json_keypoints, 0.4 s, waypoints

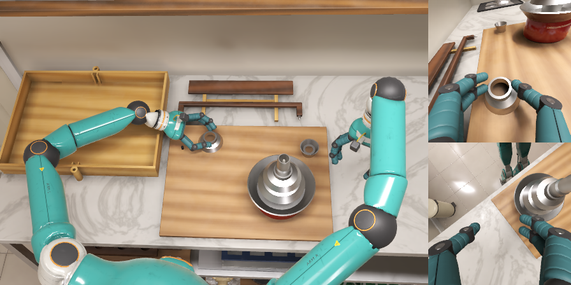R 504 -374 1120, -32 12 -94, 36 93 0, 67, tips 0 -43 145, 12 42 146, -12 41 146. L 613 53 916, 19 -83 -53, -98 -12 -17, 39, tips 0 29 146, 12 -28 147, -12 -28 147. Base. Camera -143 -283 2282, 46 20 -86, 28 -96 -7
{"right": {"points": [543.0, -389.1, 1232.4, 488.2, -414.9, 1120.0, 520.0, -333.7, 1119.7], "thumb": [0.0, -42.7, 145.1], "index": [11.5, 41.8, 146.0], "middle": [-11.5, 41.4, 146.4]}, "left": {"points": [589.3, 152.7, 979.3, 583.5, 49.8, 911.1, 641.6, 56.9, 921.2], "thumb": [0.0, 28.8, 145.7], "index": [11.5, -27.6, 146.8], "middle": [-11.5, -27.8, 146.7]}, "base": [0.0, 0.0, 0.000]}

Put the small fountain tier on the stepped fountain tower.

{"right": {"points": [542.9, -389.2, 1232.5, 488.0, -415.2, 1120.1, 520.0, -333.5, 1119.8], "thumb": [0.0, -43.0, 145.1], "index": [11.5, 42.2, 146.0], "middle": [-11.5, 41.8, 146.4]}, "left": {"points": [589.0, 151.4, 975.3, 602.6, 51.0, 910.3, 622.1, 53.4, 913.8], "thumb": [0.0, 5.4, 137.1], "index": [11.5, -10.3, 141.7], "middle": [-11.5, -7.6, 141.2]}}
